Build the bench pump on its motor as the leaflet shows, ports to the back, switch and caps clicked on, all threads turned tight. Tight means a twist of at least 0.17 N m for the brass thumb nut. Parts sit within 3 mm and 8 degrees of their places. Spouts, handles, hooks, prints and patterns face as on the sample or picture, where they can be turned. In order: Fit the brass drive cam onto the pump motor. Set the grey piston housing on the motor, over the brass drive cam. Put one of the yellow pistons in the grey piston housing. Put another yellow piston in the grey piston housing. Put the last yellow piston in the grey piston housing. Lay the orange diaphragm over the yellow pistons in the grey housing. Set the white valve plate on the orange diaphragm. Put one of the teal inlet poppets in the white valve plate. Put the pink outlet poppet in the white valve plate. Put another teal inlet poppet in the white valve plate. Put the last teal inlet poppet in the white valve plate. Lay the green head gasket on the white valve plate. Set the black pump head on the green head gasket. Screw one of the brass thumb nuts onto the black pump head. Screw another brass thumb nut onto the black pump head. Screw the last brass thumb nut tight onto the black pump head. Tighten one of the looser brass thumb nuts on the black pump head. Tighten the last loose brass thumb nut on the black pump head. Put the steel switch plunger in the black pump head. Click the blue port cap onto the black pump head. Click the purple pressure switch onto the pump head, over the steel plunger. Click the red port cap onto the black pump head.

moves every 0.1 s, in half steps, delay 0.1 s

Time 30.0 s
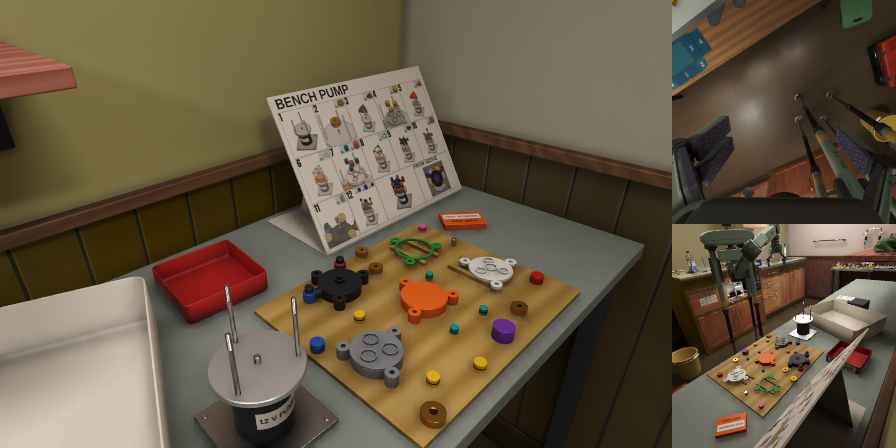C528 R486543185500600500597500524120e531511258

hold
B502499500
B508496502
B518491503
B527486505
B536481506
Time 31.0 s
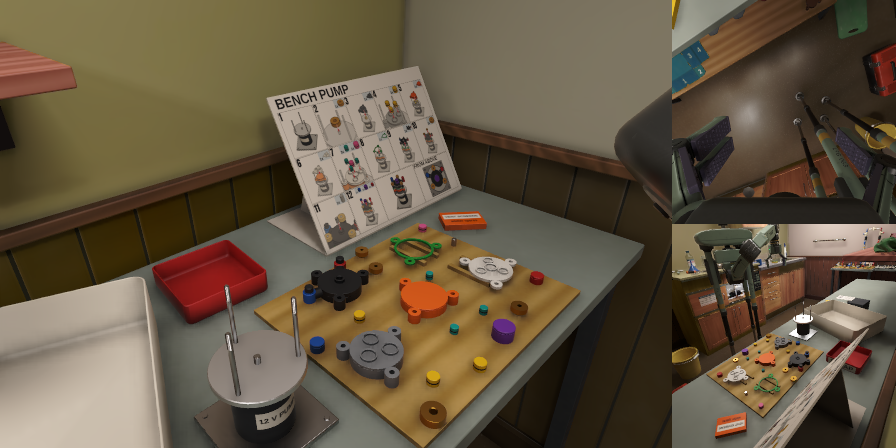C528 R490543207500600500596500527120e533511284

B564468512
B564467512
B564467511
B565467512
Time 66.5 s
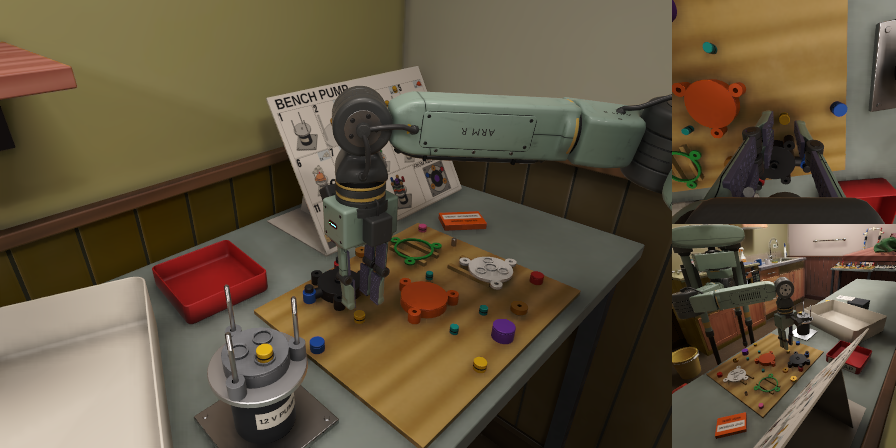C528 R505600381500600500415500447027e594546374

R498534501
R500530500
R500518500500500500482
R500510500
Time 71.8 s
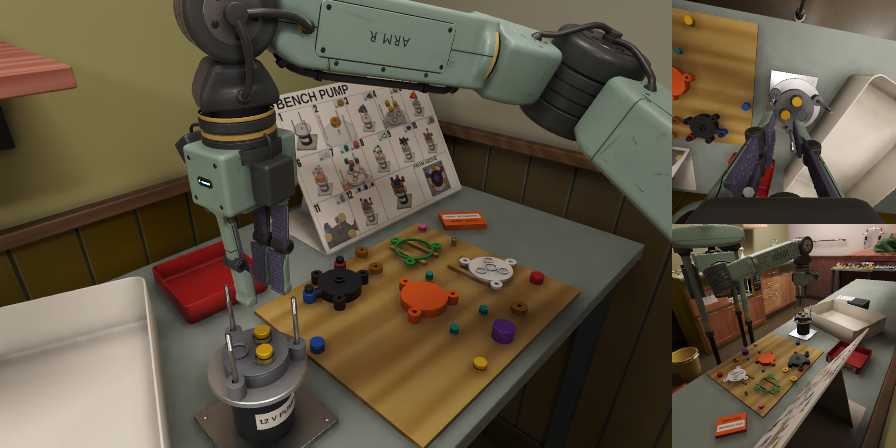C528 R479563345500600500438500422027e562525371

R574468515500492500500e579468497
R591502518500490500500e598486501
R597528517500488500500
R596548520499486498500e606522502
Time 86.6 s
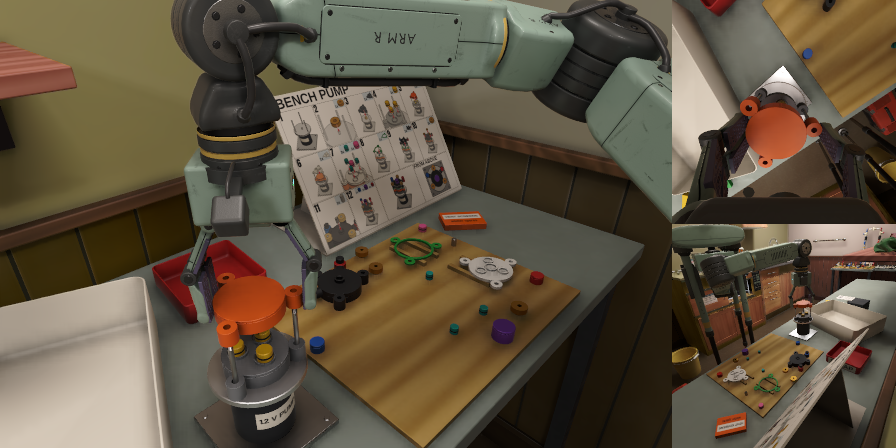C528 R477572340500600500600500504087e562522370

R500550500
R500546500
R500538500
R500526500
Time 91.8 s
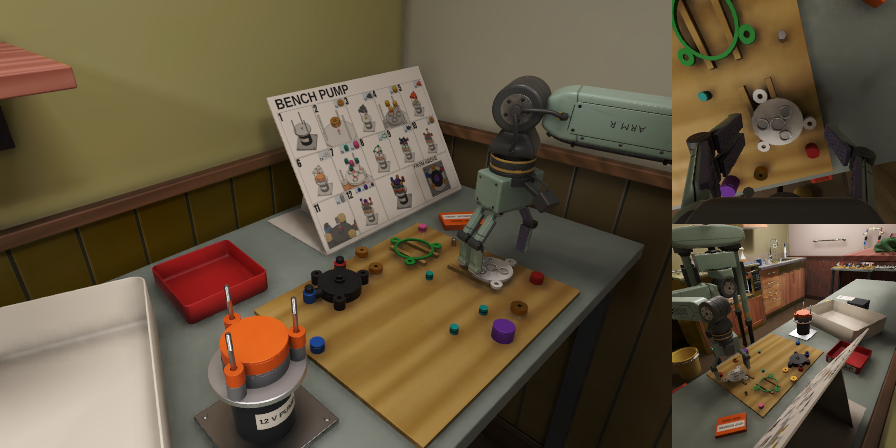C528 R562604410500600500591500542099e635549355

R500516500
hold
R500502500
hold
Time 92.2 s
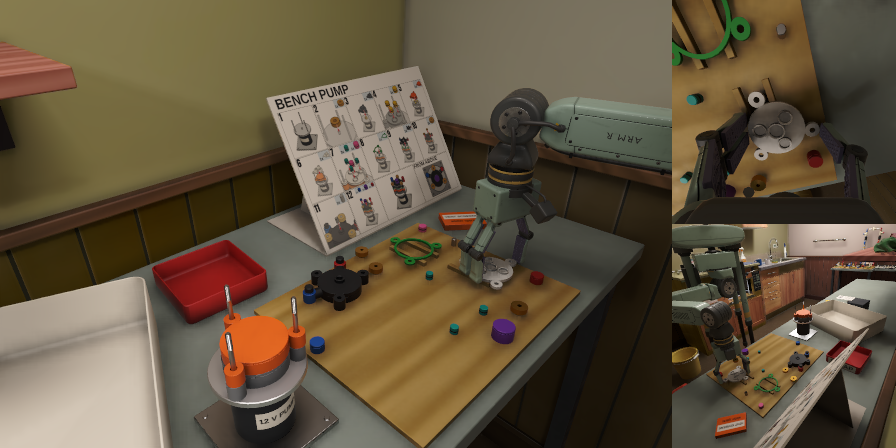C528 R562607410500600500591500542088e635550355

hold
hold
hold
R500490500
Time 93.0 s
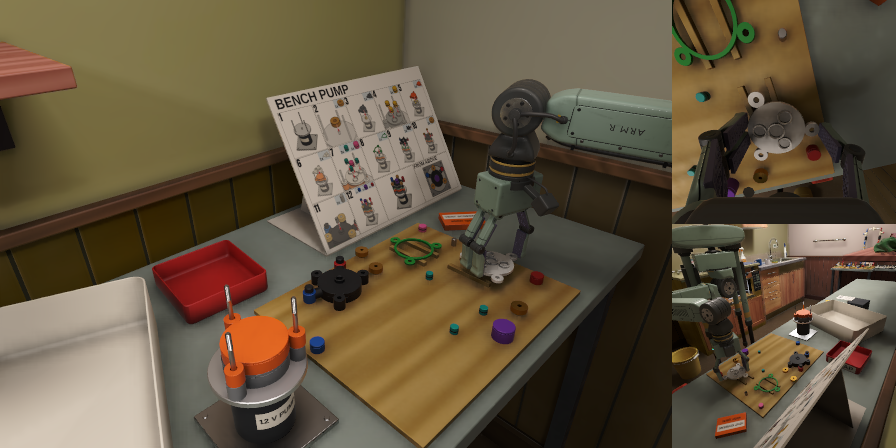C528 R561601408499600500591500542087e634546356

R438434450499504498500
R427440442500506500500
R424444439500506500500
R426452438498506501500
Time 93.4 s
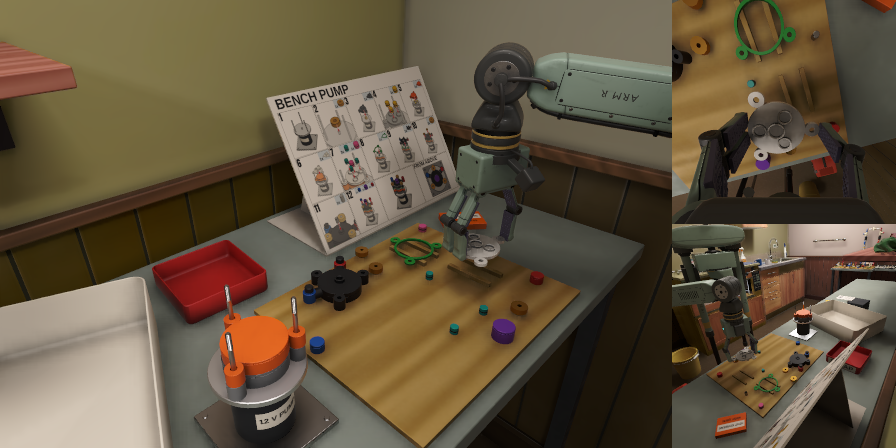C528 R548588398500600501592500539087e628538359

R419452435498506501500
R419458435498508501500
R419460435500508500500
R417462434500506500500
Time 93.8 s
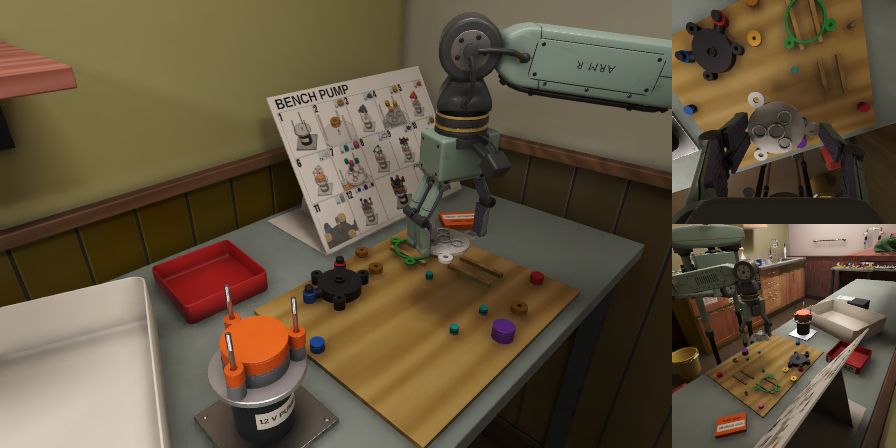C528 R532579385500600500594500534087e617531364

R417462434498506501500
R418466433498508501500
R419468435499508503500
R416470432501506502500
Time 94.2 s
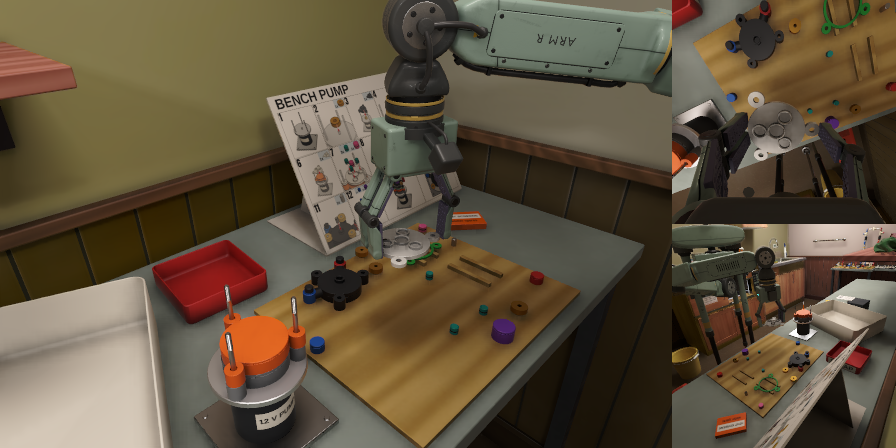C528 R515571371501600500596499529087e602523368

R417472434500506500500
R416474432500506500500
R416478432498506501500
R415482430498506501500
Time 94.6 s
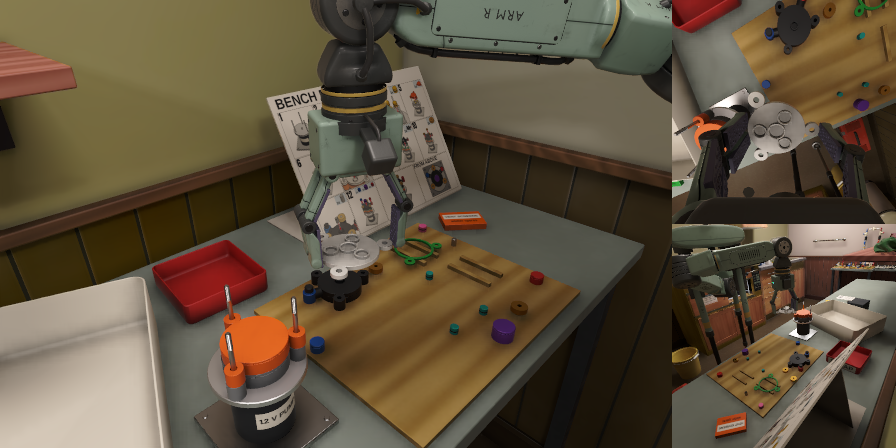C528 R498565357501600500597499525087e584517368

R416486432499506503500e406494499
R423496437501504502500e408512503
R435506449e422516500
R459514466500502500500
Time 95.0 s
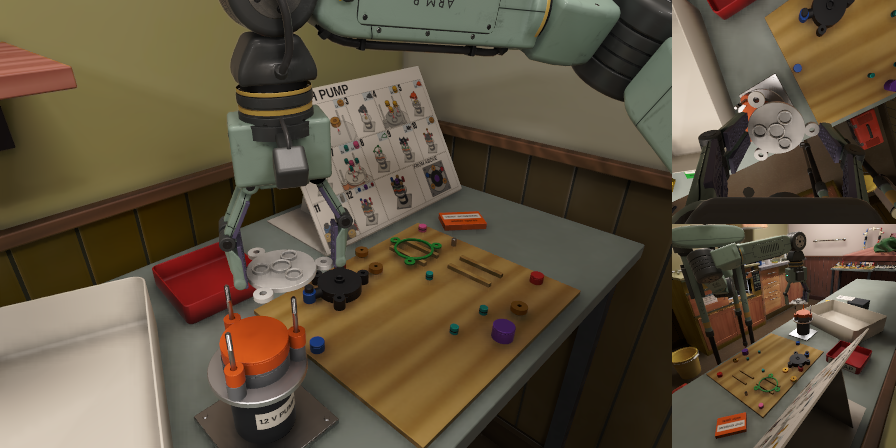C528 R482564344501600500598499522087e565517368

R479516484
R493512495
hold
R499502498
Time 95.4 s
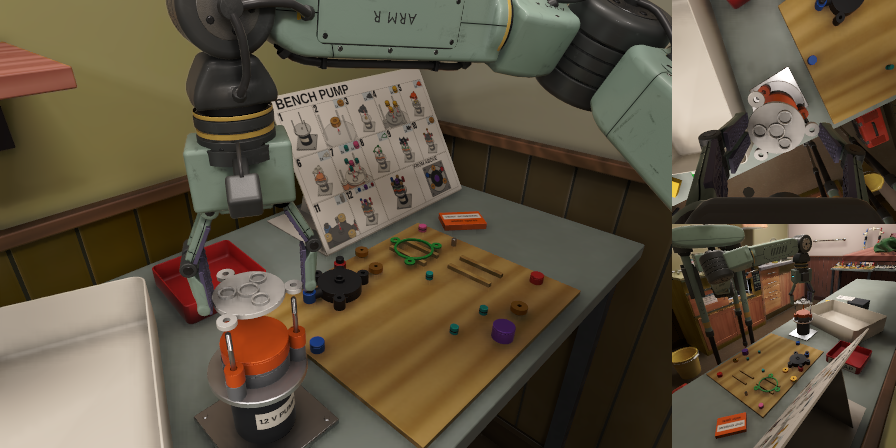C528 R477566340501600500598499521087e562518368

hold
hold
hold
R500506500
R500512500
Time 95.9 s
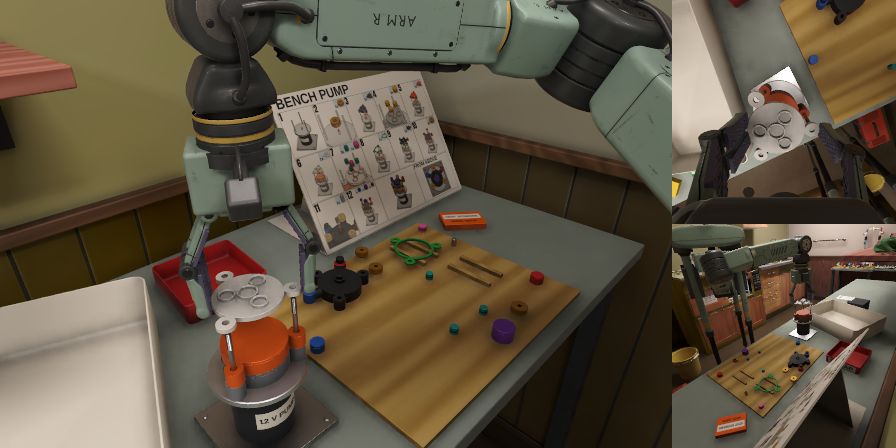C528 R477567340500600500598500521087e562518368

R500516500
R500518500
R500528500
R500538500
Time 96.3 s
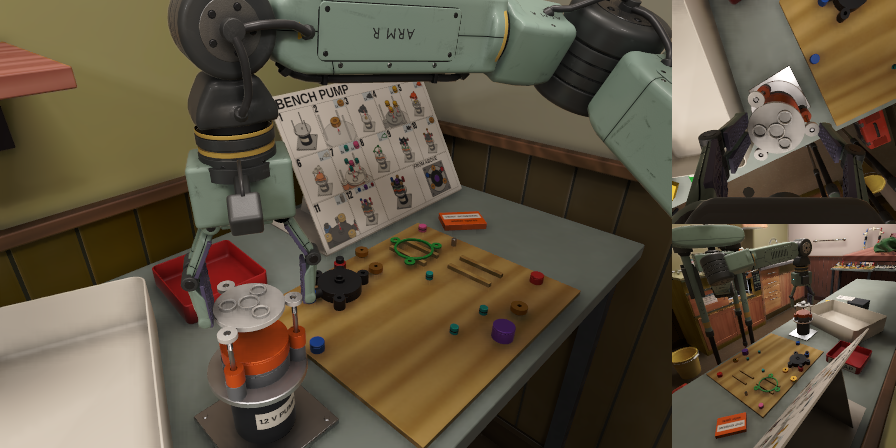C528 R477571340501600500598499521087e562520369

R500540500
R500536500
R500526500
R500516500
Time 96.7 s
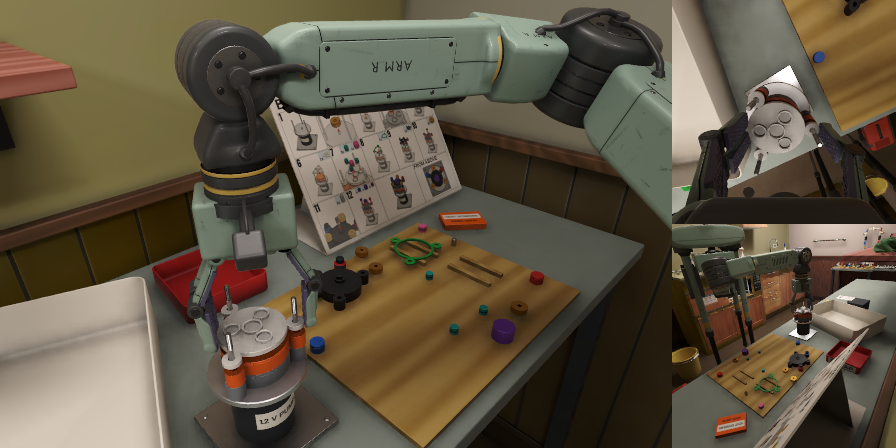C528 R477578340501600500598499521087e562523370

R500508500
hold
R500504500500500500500
hold
R500504500500500500510
R500504500500500500507
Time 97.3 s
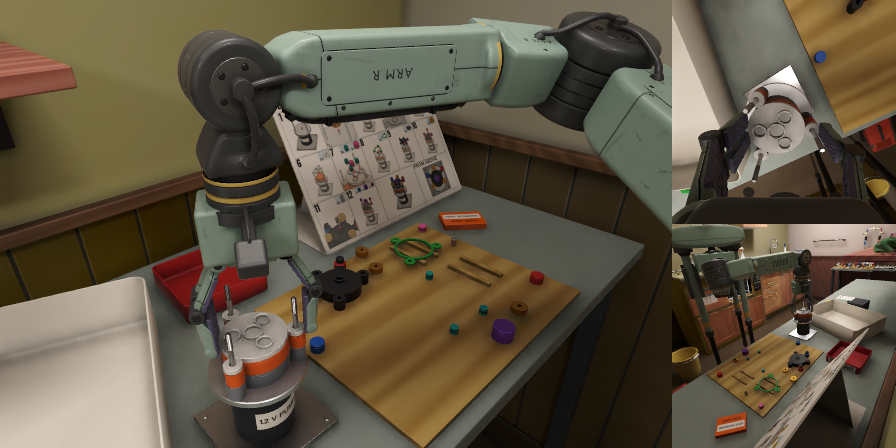C528 R477579340500600500598500521087e562524370

hold
hold
hold
hold
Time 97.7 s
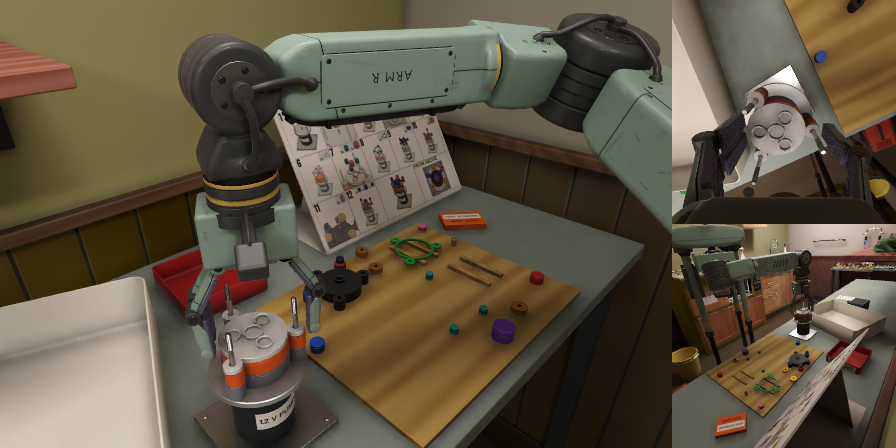C528 R477580340500600500598500521094e562524370

R500488500
R500472500
R500448500
R503430501
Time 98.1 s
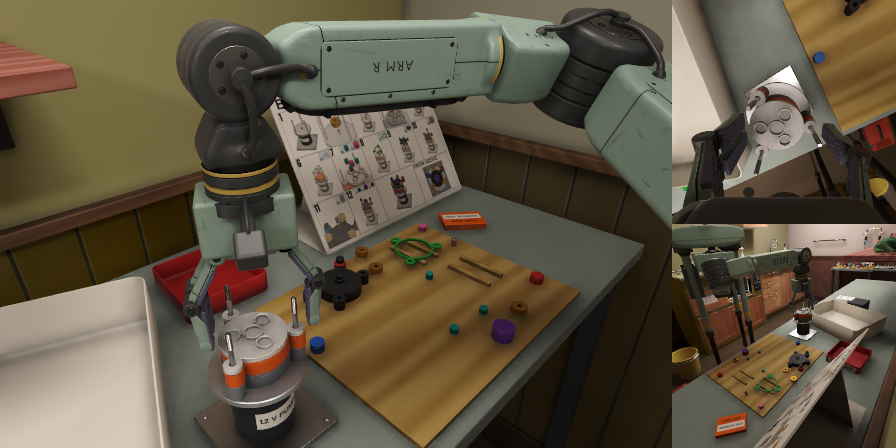C528 R477574340500600500598500521094e562522369

R508426503500504500500
R518438509500508500460
R540462523500516500460
R564490536500522500460
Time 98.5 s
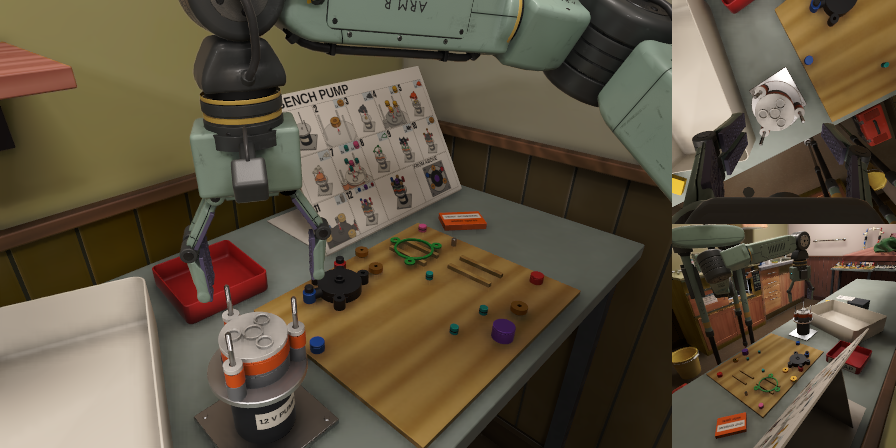C528 R481562342500600500599500515088e567516368

R581514547500530500460
R589530550499536498460
R592542551499540498460
R591550549500544500460
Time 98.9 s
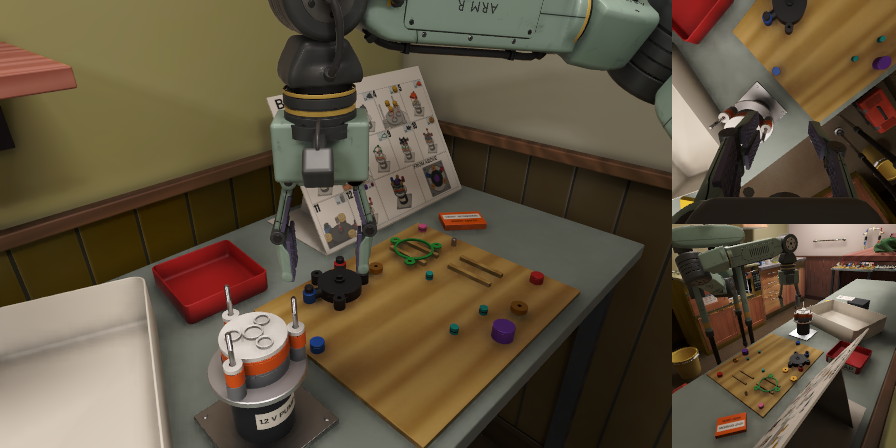C528 R499567352500600500600500491053e587519369

R588554548500546500468
R587556547499546498500
R585560547499546498500e589516477
R584564546499544498500
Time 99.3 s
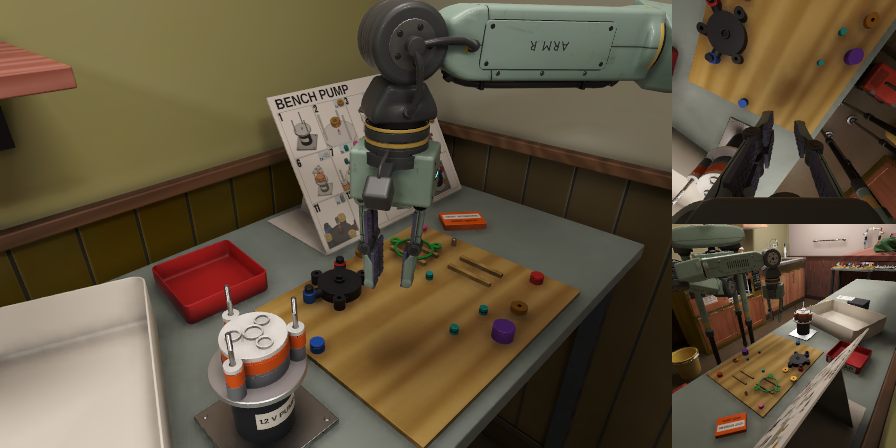C528 R517578362500600500591500459021e607523366

R579566544500540500500
R576568543502538499500
R569566537502532499500
R556558528500522500500
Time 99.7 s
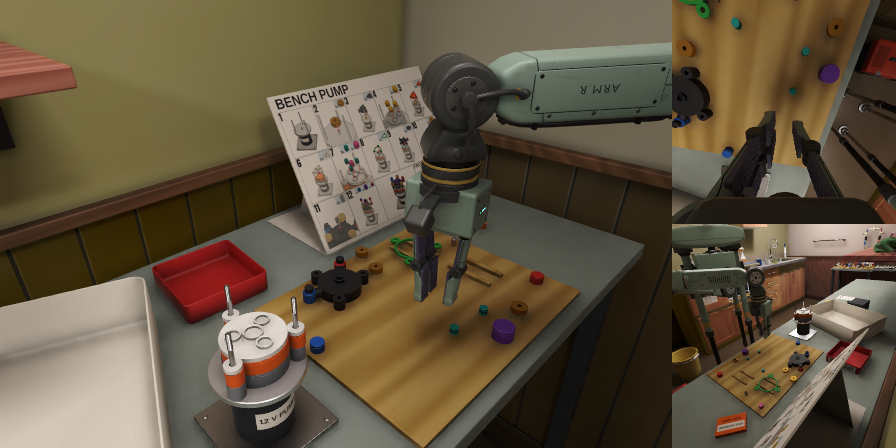C528 R532592371500600500577500436021e622529360

R534544519500514500500
R519530511
R506514504502504499500
R503506501
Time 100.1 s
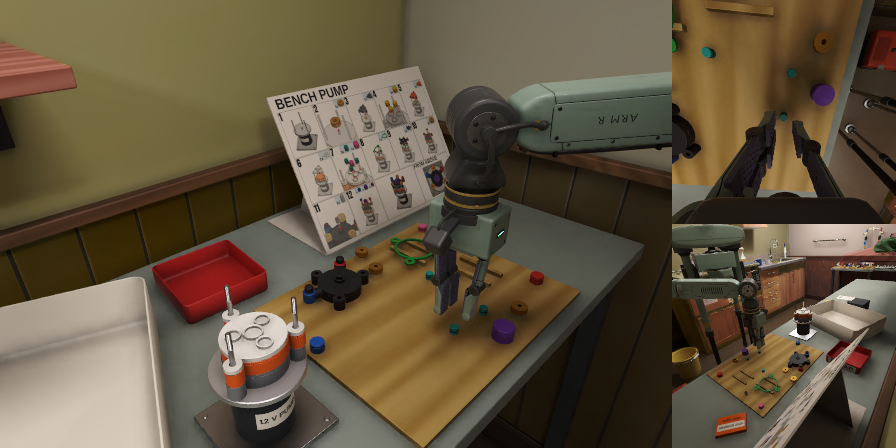C528 R537599374500600500573500431021e627532359

hold
hold
hold
R500506500
R500514500
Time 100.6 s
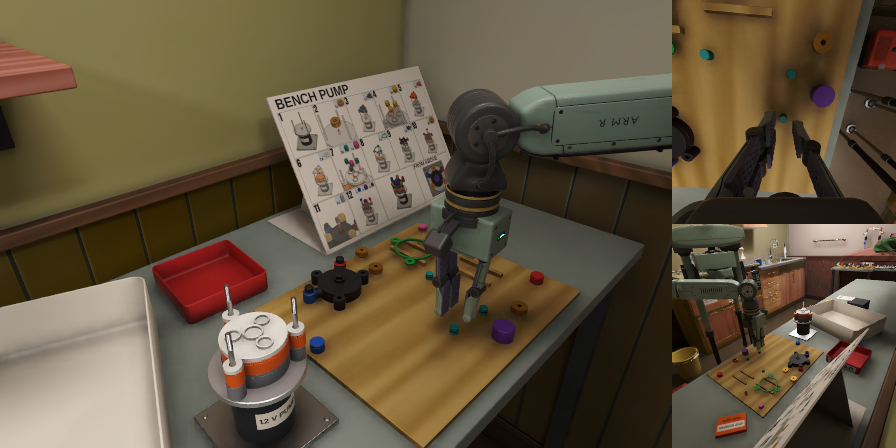C528 R538600374500600500572500431021e627532359

R500528500
R500534500
R500532500
R498520501500500500479
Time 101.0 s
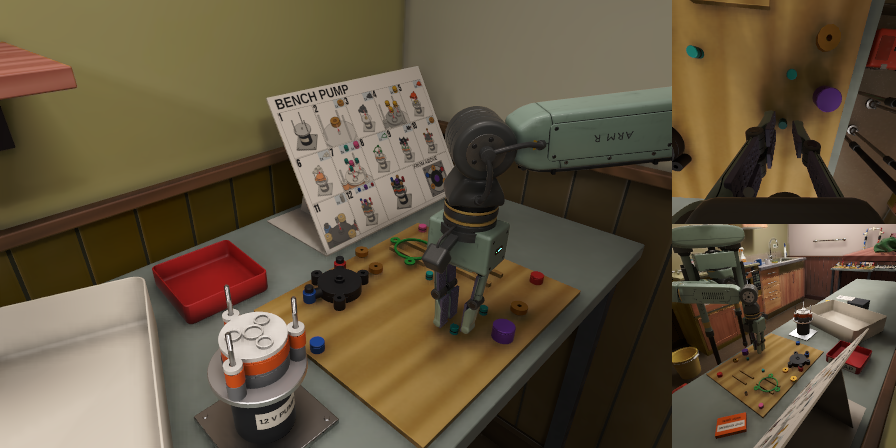C528 R538606374500600500572500431021e626535359

R500510500
hold
hold
R500500500
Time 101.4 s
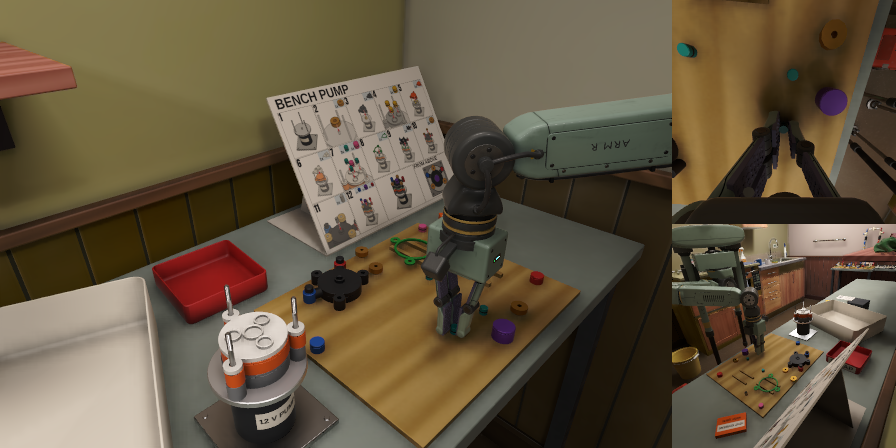C528 R538607374500600500572500431010e626536360

hold
hold
hold
hold
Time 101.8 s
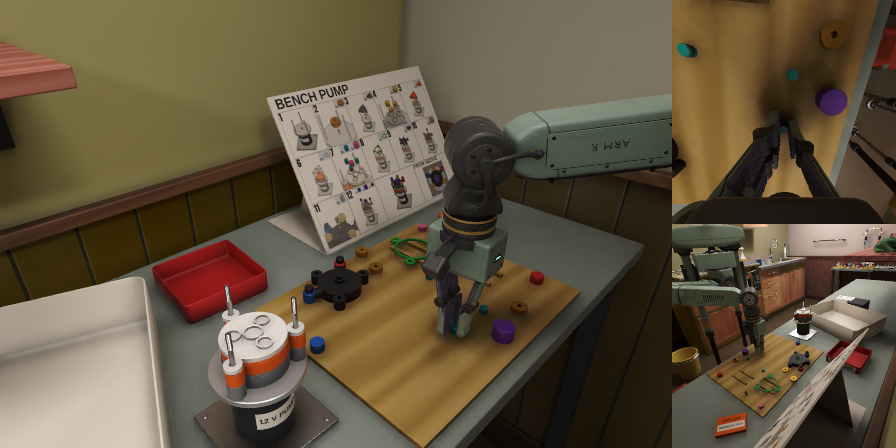C528 R538607374500600500572500431009e626536360

R500488500
R496474497
R481456489
R465442479
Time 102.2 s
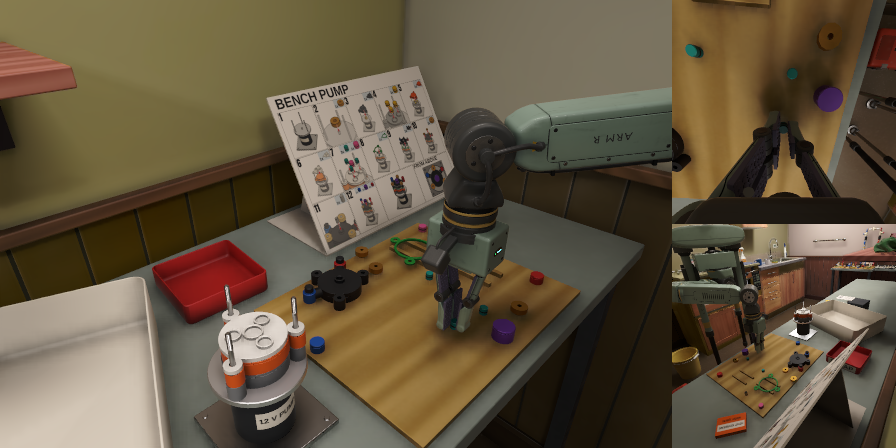C528 R536602373500600500572500431009e626533360

R446428466
R435422458
R428424453
R423424451498502501500
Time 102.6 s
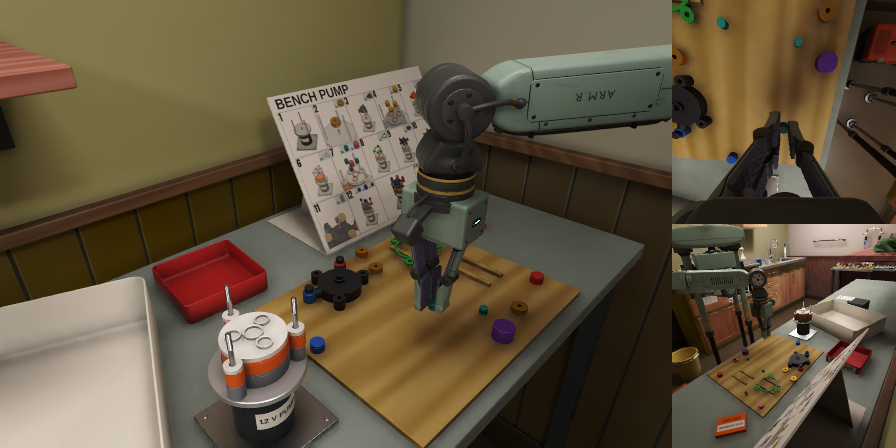C528 R524587365500600501572500431009e614524363

R423430451e420476523
R420430450500502500500e413490527
R417434449500502500500e407480519
R416438447e402472510
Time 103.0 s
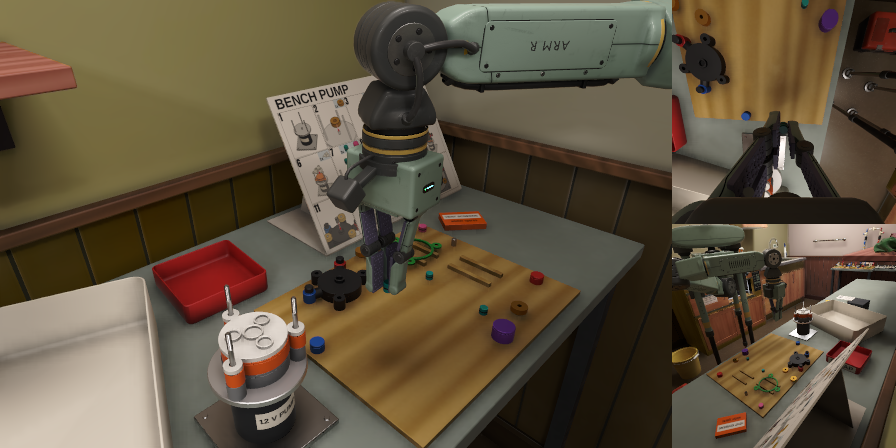C528 R507572354500600500571500430009e596519367

R413444445500502500500e397490512
R412452443e393494508
R409468442
R416488445
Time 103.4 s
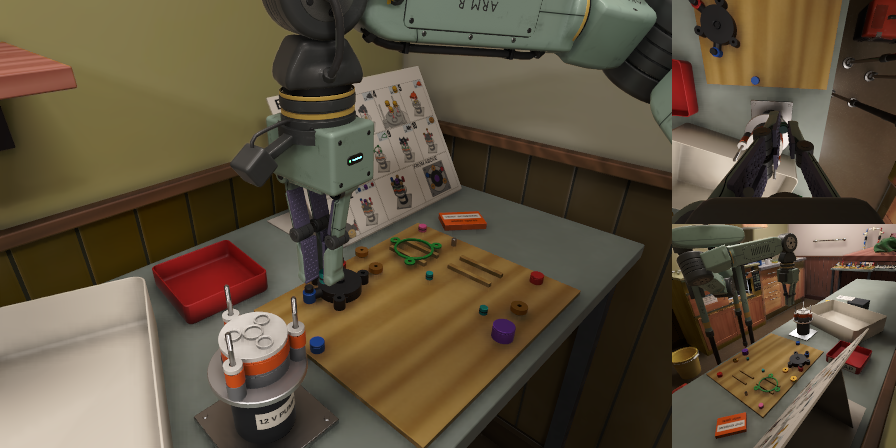C528 R490562343501600500571500429009e575516368

R432518455499502503500
R452542470
R475548485
R491536495
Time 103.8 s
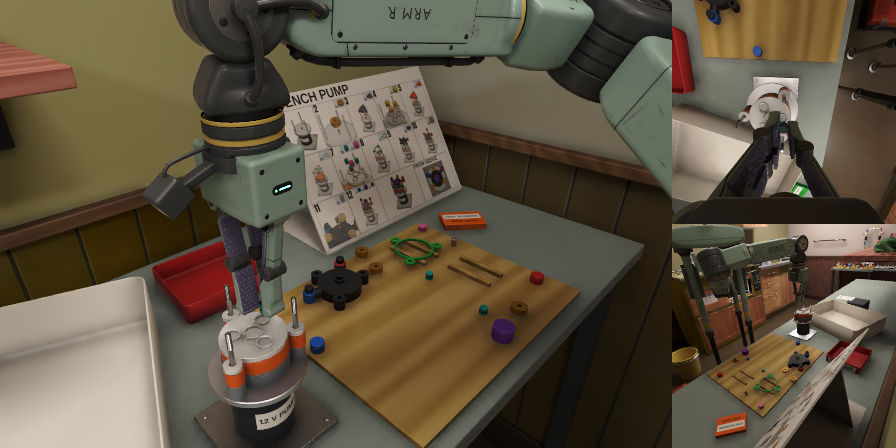C528 R479568336500600500570500429009e563517367

R500518500500500500500
R501508502
hold
hold
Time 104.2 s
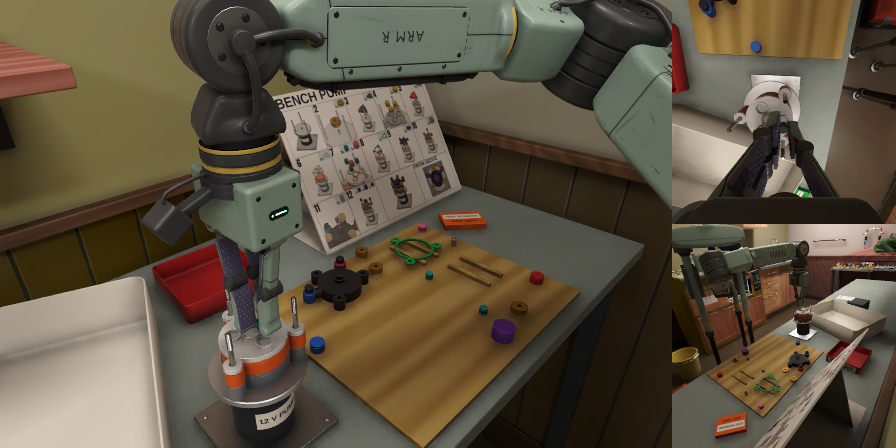C528 R479571336500600500570500429009e563518368

hold
R500506500
R500512500
R499518498
R499518498
